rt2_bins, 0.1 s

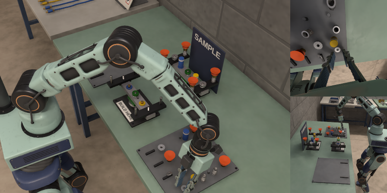R 402 -361 886, -25 -5 -97, 20 -98 0, 30. Base. Camera 32 -833 1935, 30 63 -72, 90 -43 0

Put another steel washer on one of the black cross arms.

0 128 128 127 128 128 128 199 128 128 128
